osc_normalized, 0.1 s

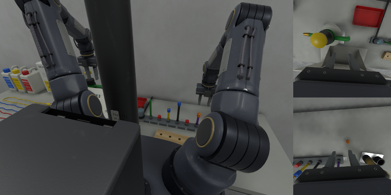R 566 -195 131, 9 0 -100, 3 -100 0, 39. L 443 437 281, 0 0 -100, 4 -100 0, 39. Base. Camera -207 -102 613, 81 27 -52, 30 -95 -3

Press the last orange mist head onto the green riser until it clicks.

[0.035, -0.053, -0.090, -0.001, 0.035, 0.001, 0.29, 0.000, -0.003, 0.001, 0.000, 0.000, 0.000, 0.29, 0.000, 0.000, 0.000]
